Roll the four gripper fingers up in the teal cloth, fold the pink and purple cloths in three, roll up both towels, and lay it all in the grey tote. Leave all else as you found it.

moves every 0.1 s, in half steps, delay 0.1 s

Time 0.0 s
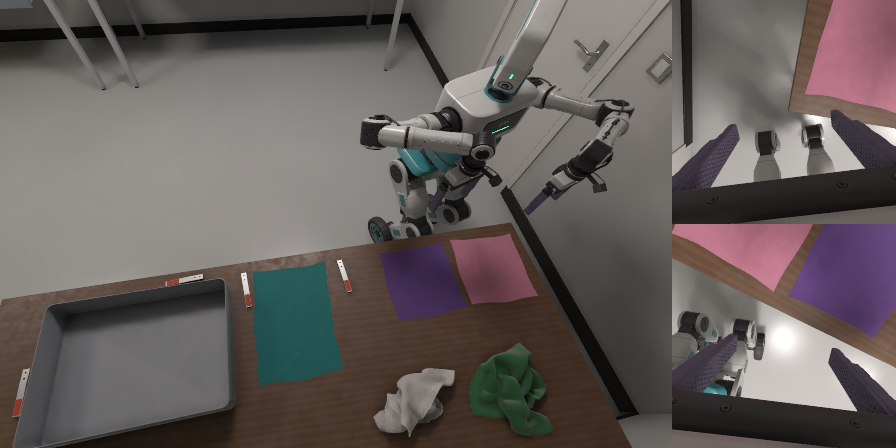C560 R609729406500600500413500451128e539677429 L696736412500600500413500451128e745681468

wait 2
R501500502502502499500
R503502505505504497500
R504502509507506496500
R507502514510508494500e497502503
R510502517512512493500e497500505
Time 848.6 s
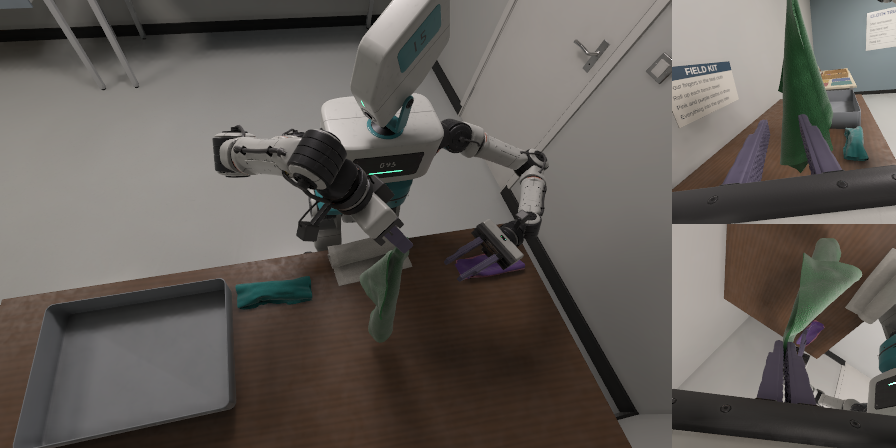C560 R540637315562579497462533586004e458630360 L586695329414505449449500586041e675705431

R500500498518518501500 L497500503
R499498498517516498500 L499500504500498500500e499504506
L500500502500498500500
hold
R500500500500500500500
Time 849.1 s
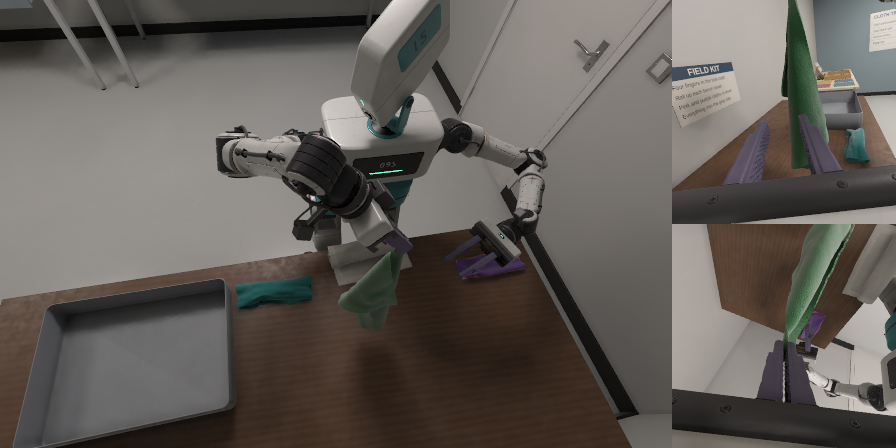C560 R540637315562579500472523593004e459630360 L586695330415504447447500585041e675705432

hold
hold
hold
hold
hold
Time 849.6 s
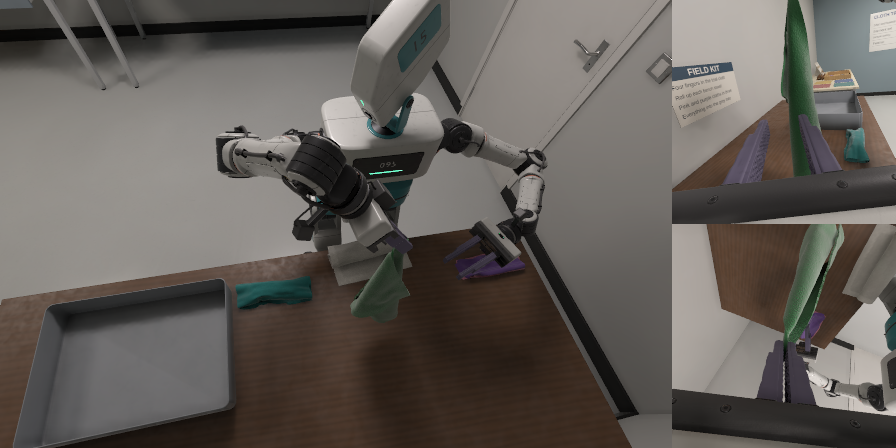C560 R540637315562579500472523593004e459630360 L586695330415504447447500585041e675705432

hold
hold
hold
hold
hold
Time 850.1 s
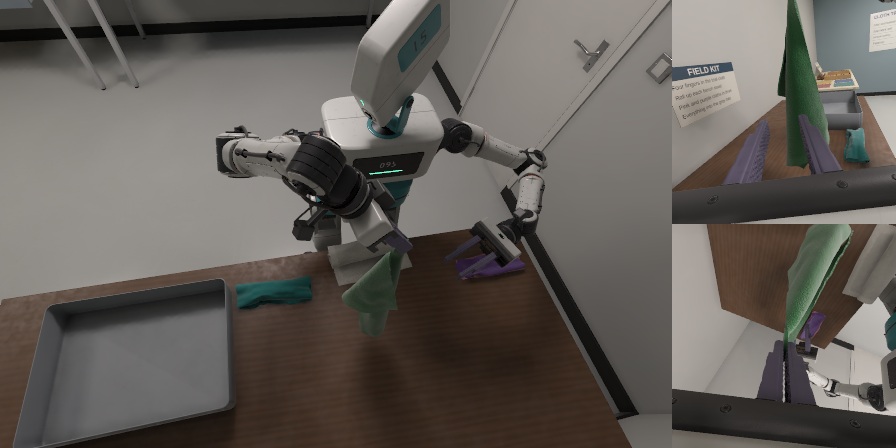C560 R540637315562579500472523593004e459630360 L586695330415504447447500585041e675705432

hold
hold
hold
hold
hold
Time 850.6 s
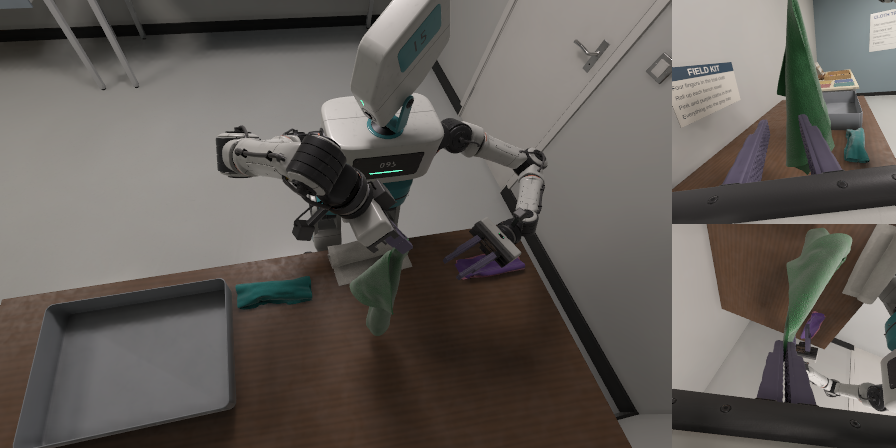C560 R540637315562579500472523593004e459630360 L586695330415504447447500585041e675705432

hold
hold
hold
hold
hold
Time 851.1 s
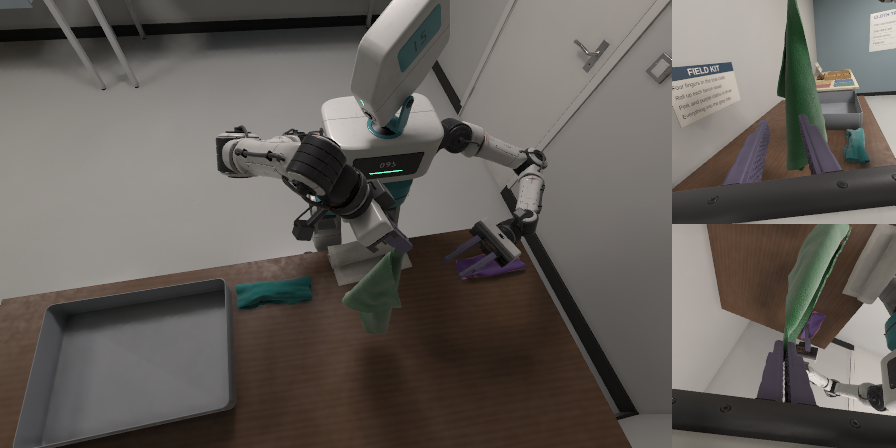C560 R540637315562579500472523593004e459630360 L586695330415504447447500585041e675705432

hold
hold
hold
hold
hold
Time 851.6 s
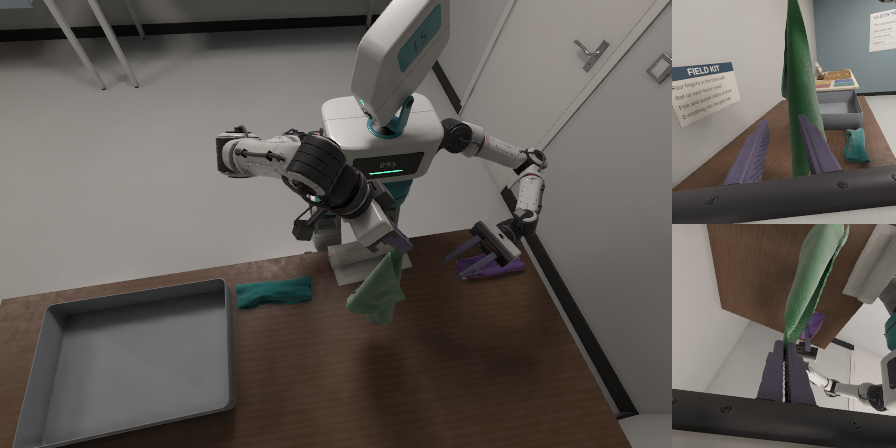C560 R540637315562579500472523593004e459630360 L586695330415504447447500585041e675705432

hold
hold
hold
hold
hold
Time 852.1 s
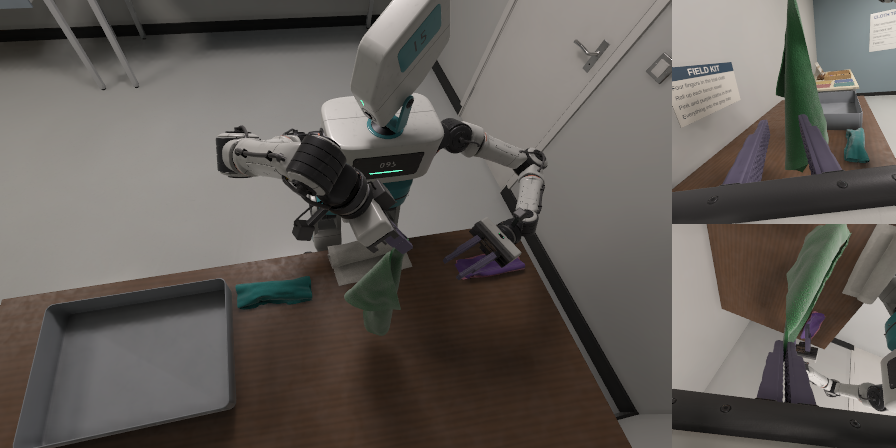C560 R540637315562579500472523593004e459630360 L586695330415504447447500585041e675705432

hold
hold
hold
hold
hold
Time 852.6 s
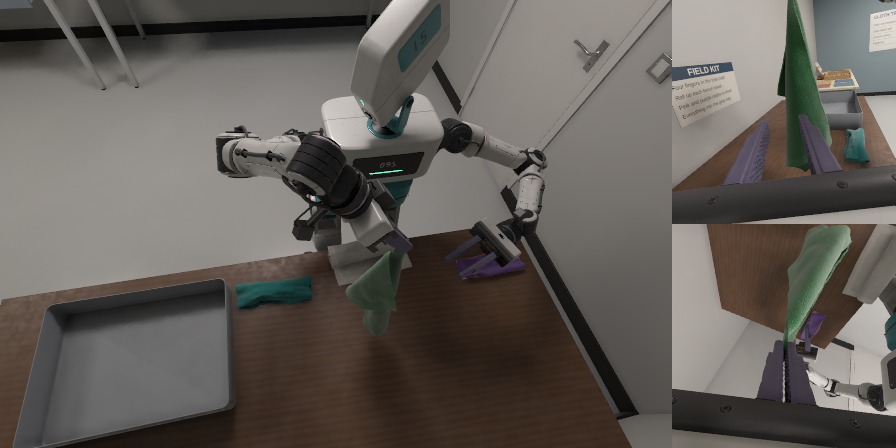C560 R540637315562579500472523593004e459630360 L586695330415504447447500585041e675705432

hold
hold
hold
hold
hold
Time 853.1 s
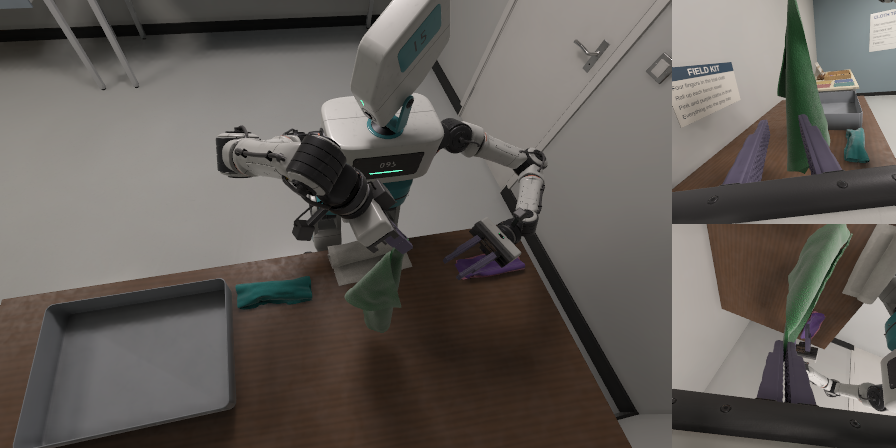C560 R540637315562579500472523593004e459630360 L586695330415504447447500585041e675705432

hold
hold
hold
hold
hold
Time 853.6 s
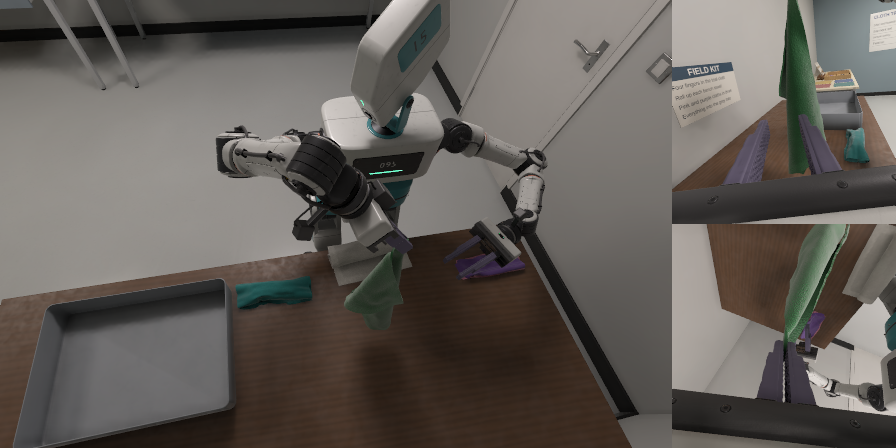C560 R540637315562579500472523593004e459630360 L586695330415504447447500585041e675705432

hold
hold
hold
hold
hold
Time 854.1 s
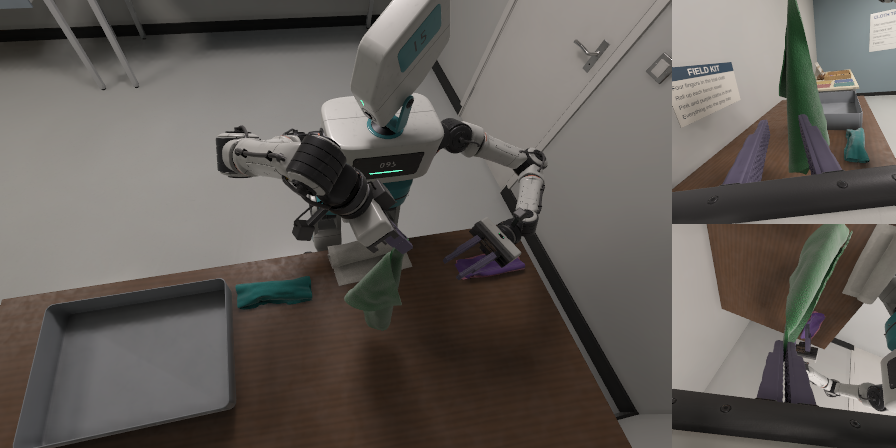C560 R540637315562579500472523593004e459630360 L586695330415504447447500585041e675705432

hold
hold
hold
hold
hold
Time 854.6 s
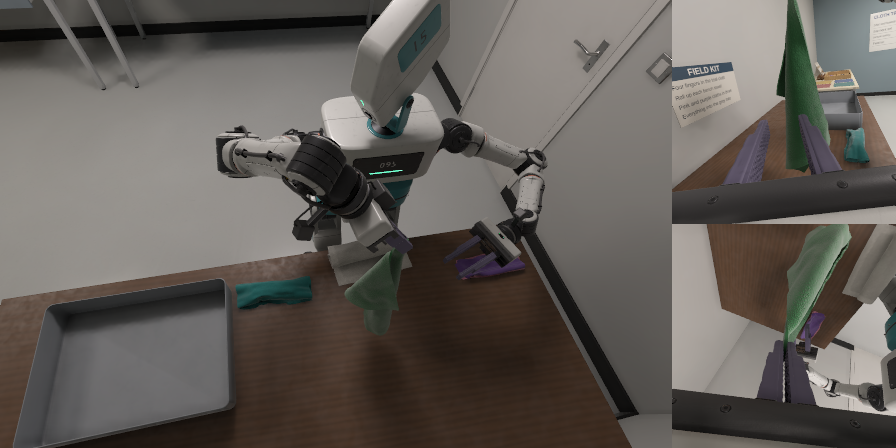C560 R540637315562579500472523593004e459630360 L586695330415504447447500585041e675705432

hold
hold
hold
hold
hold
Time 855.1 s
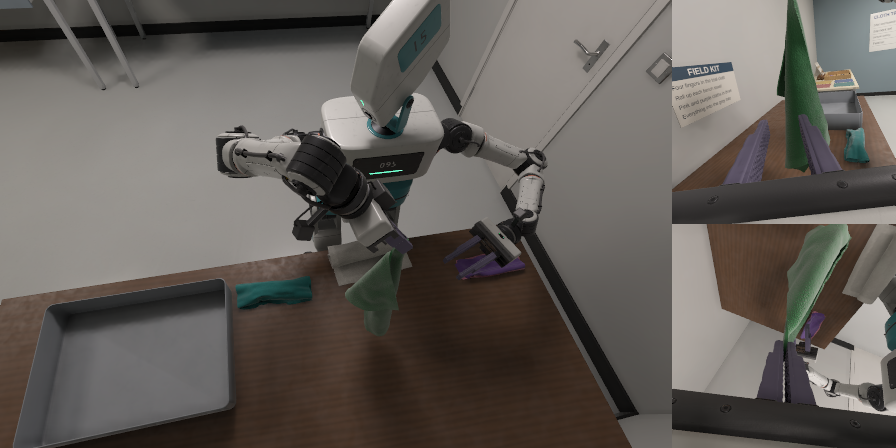C560 R540637315562579500472523593004e459630360 L586695330415504447447500585041e675705432

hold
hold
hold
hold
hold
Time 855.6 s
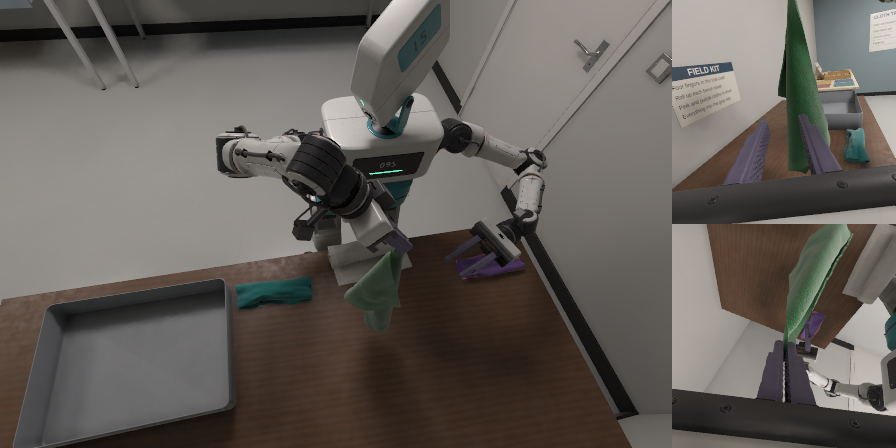C560 R540637315562579500472523593004e459630360 L586695330415504447447500585041e675705432

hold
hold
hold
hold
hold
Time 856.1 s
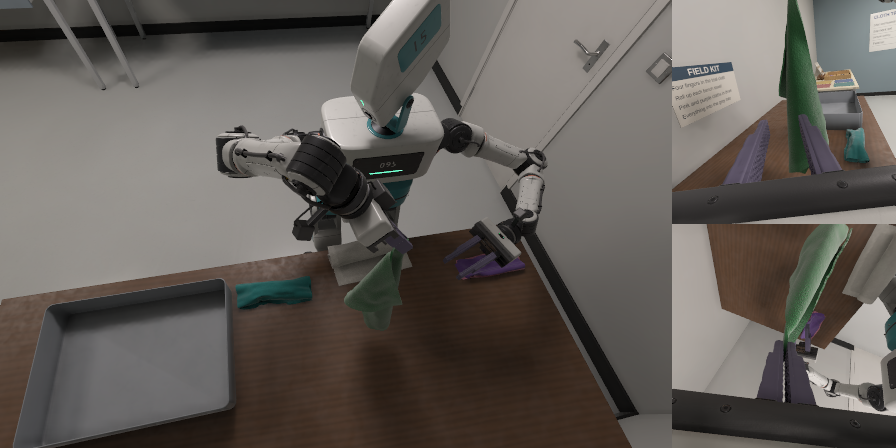C560 R540637315562579500472523593004e459630360 L586695330415504447447500585041e675705432

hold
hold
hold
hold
L492498490500506500497
L486498480500512502500
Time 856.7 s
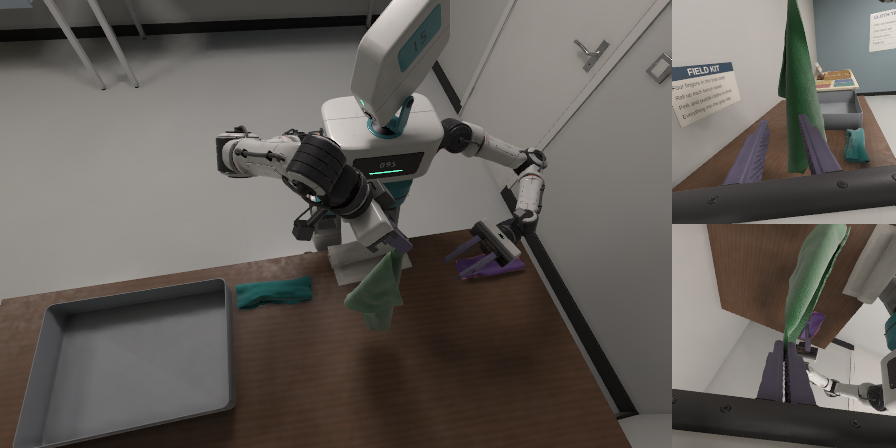C560 R540637315562579500472523593004e459630360 L585695329414504449449500586041e674706430

L484498475500514502500
L484498475500514500500
L483496477500514500500
L483498477500514500500
L484498475500512502500
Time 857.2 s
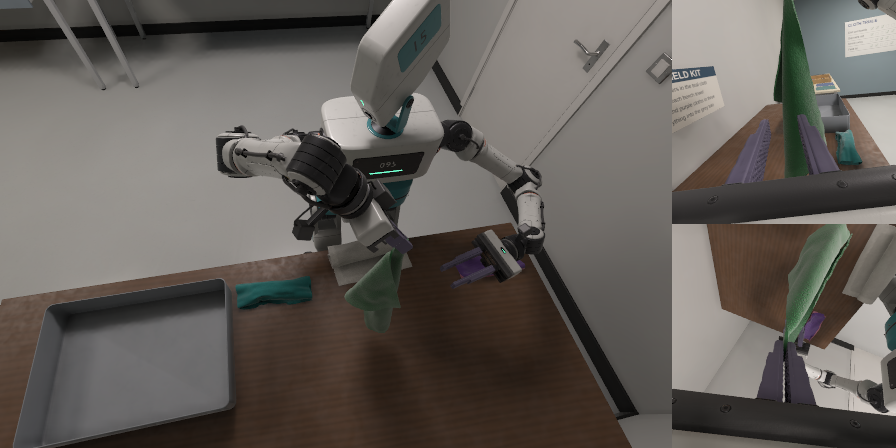C560 R540637315562579500472523593004e459630360 L581694322408503462462500592038e669713416

L484498475500512502496
L483498477500514500500
L483496477500514500500
L484496475500514502500
L485498478500514502500
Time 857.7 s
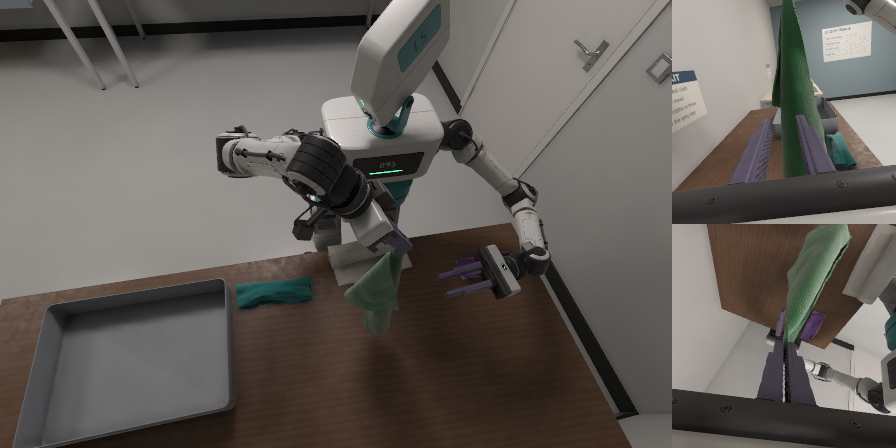C560 R540637315562579500472523593004e459630360 L576693316403501474474500597034e662716401

L485498478500512500500
L485498476500512500497
L484498475500514500500
L484498475500514500500
L485496476500512502500
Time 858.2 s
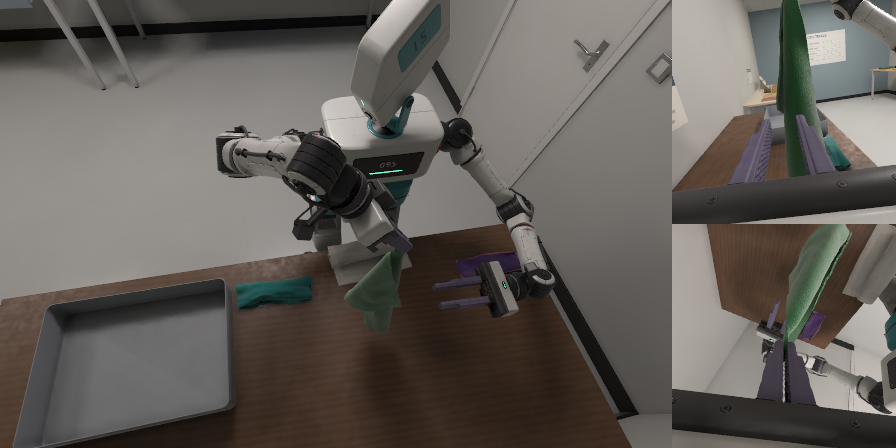C560 R540637315562579500472523593004e459630360 L572693309401501488488500599034e653714388

L487498478500512502496
L491500485
hold
hold
hold
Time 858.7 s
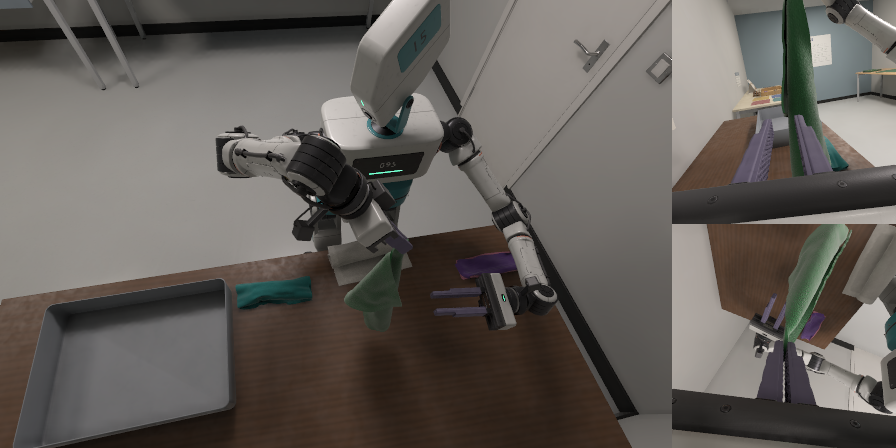C560 R540637315562579500472523593004e459630360 L570692306400500493493500600030e648712382

R500500500 L500500500
hold
hold
hold
hold
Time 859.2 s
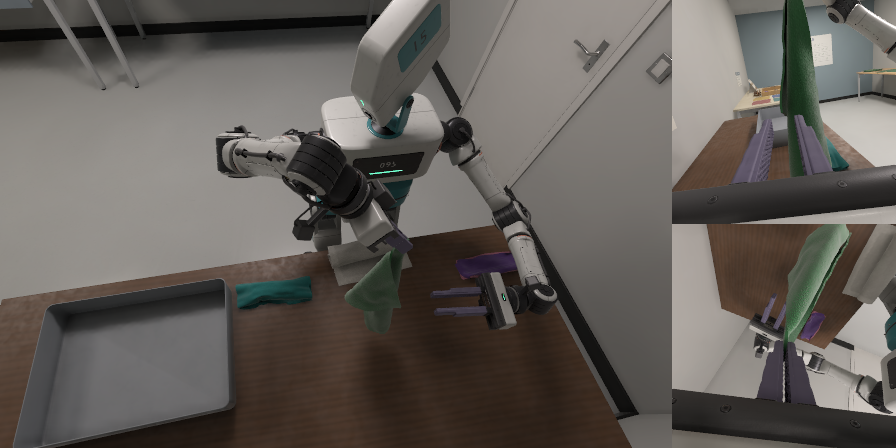C560 R540637315562579500472523593004e459630360 L570692306400500493493500600030e648712382

hold
hold
hold
hold
hold
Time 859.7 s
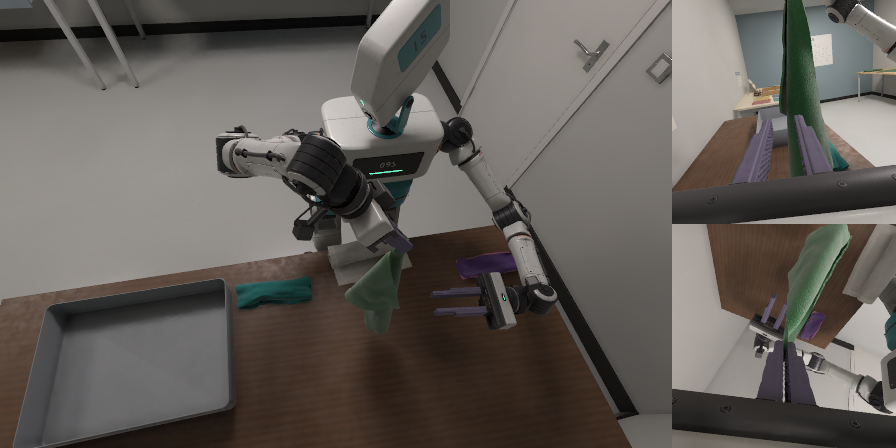C560 R540637315562579500472523593004e459630360 L570693306400500493493500600030e648713382

hold
hold
hold
hold
hold
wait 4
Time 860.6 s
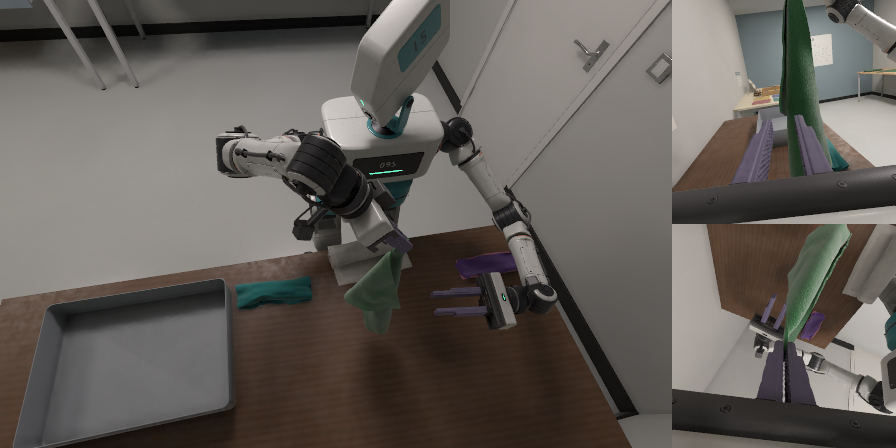C560 R540637315562579500472523593004e459630360 L570692306400500493493500600030e648712382

hold
hold
hold
hold
hold
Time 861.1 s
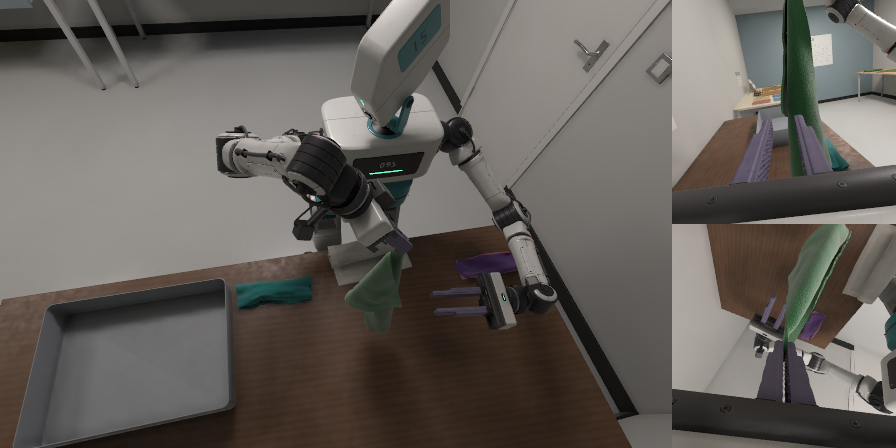C560 R540637315562579500472523593004e459630360 L570692306400500493493500600030e648713382

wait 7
L490498498
L480496497500498500497e502494499
L476496498500496500500e504498501
L478496497500494500500
L479498495500494500500
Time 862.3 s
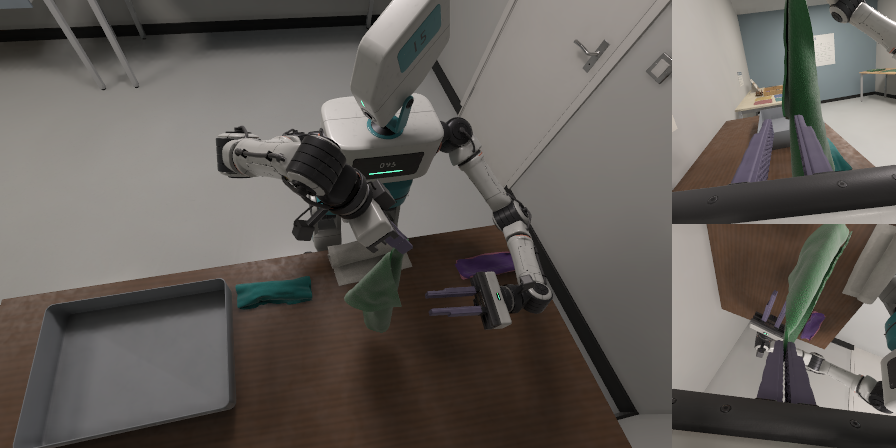C560 R540637315562579500472523593004e459630360 L565692305400500490490500600027e648712382

L476496496500496500500
L476496496500496500500
L476498496500494500500
L478498497500494500500
L478496497500496500497
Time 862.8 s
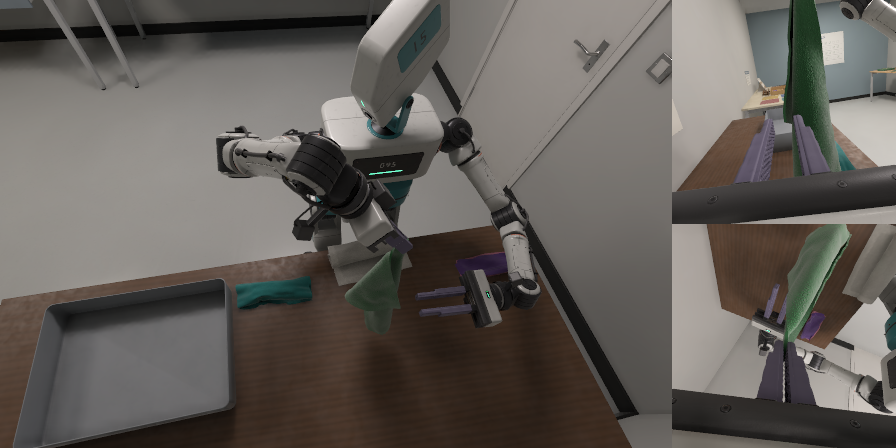C560 R540637315562579500472523593004e459630360 L559691304401500486486500599027e647714382

L476496496500496500500
L478496497500496500500
L488498497
L496500499
hold
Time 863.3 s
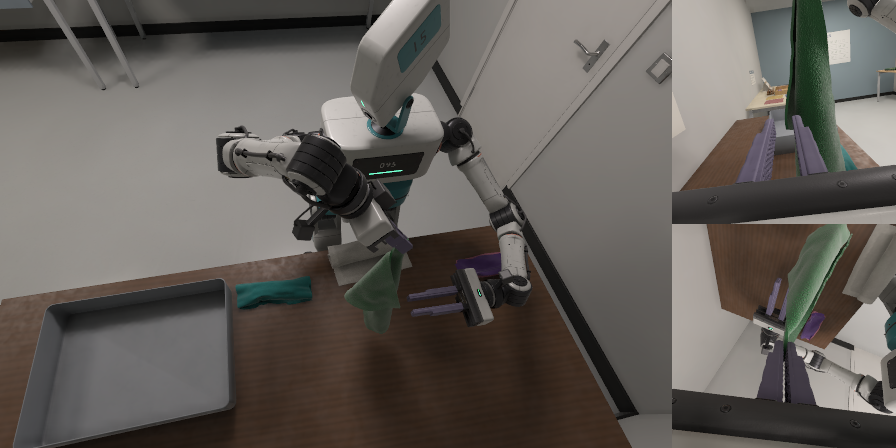C560 R540637315562579500472523593004e459630360 L555690303401500483483500599024e646714381

hold
hold
hold
hold
hold
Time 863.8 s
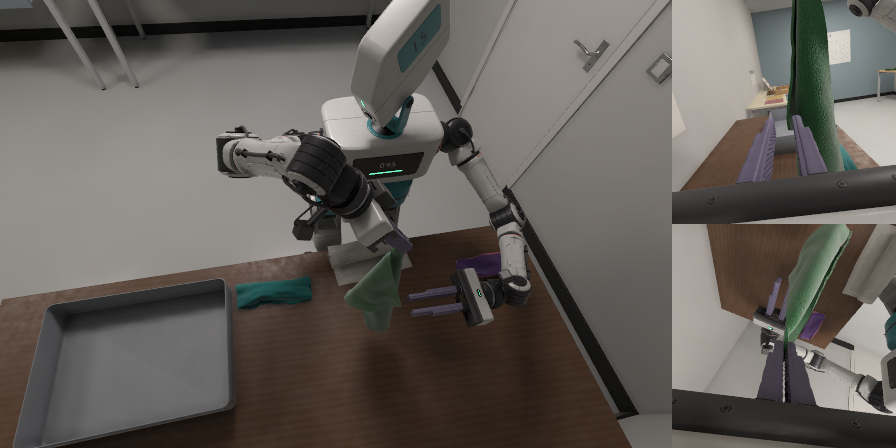C560 R540637315562579500472523593004e459630360 L555690303401500483483500599024e646714382

hold
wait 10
L492502498
L484502496
L481502495
L483500496
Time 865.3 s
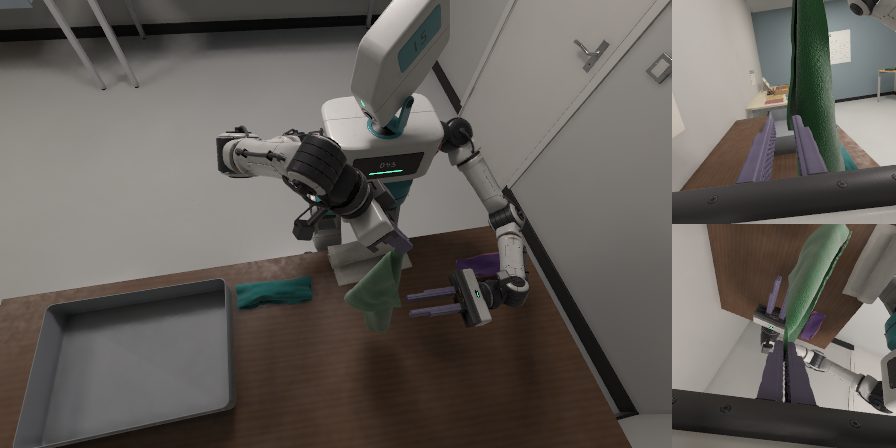C560 R540637315562579500472523593004e459630360 L553690303401500483483500599024e645714380

L486500499
L488502497
L490502498
L491502496
L491500496500502500500
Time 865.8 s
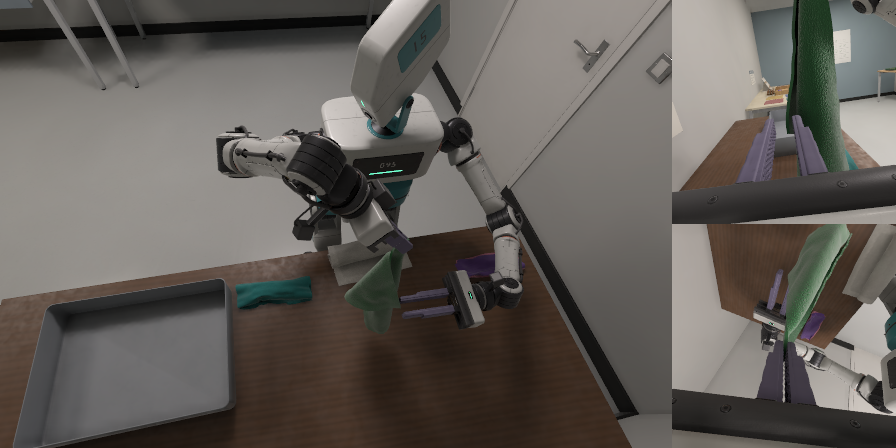C560 R540637315562579500472523593004e459630360 L549691302401500483483500599024e643714379

L493500496500504500500
L495500495500504500500
L495500495
L497500497500502500500e500490494
Le501492496
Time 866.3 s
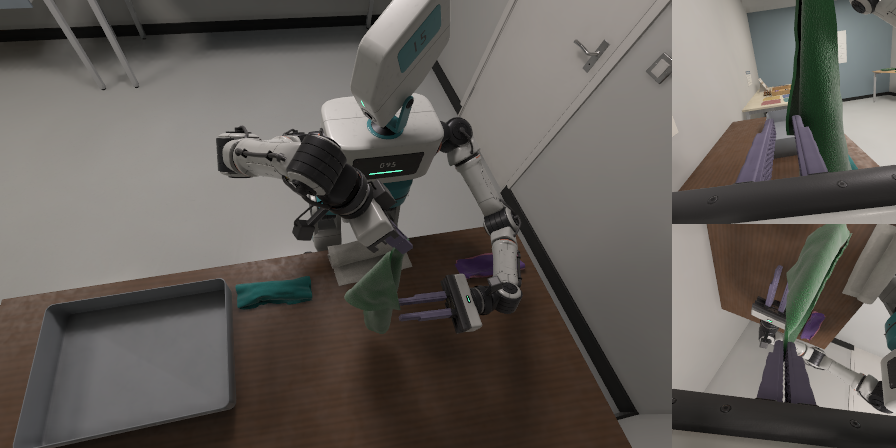C560 R540637315562579500472523593004e459630360 L547691301401500486486500599024e640713377

hold
hold
L498500501500502500494
L496500501500504500488
L495500503500506500500
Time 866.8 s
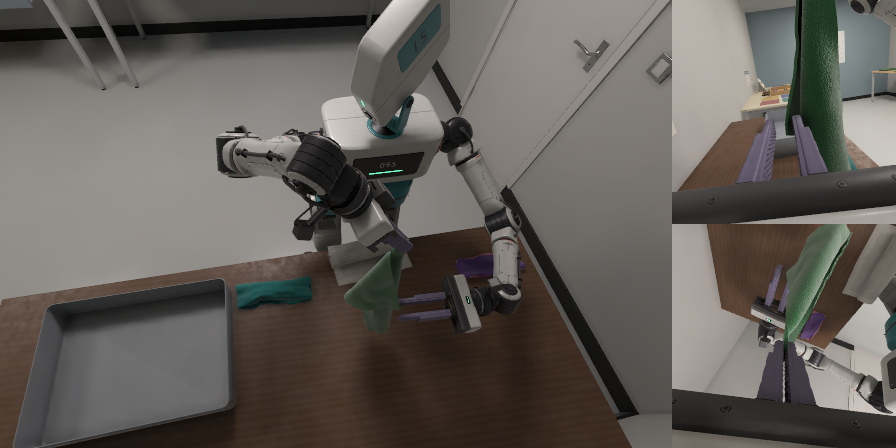C560 R540637315562579500472523593004e459630360 L547691301401500488488500599024e640713376

L495500503500504500492
hold
L499500504500500500495
L499500504
L499500504
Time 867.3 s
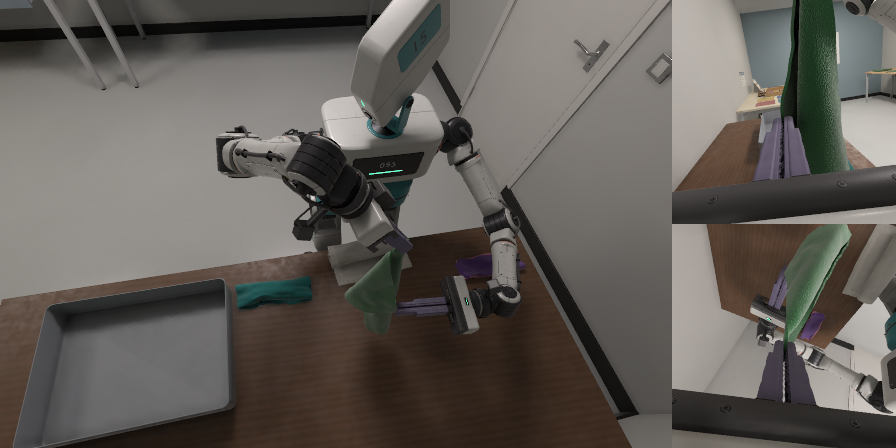C560 R540637315562579500472523593004e459630360 L546691302401500490490500599002e639713376

hold
hold
hold
hold
hold
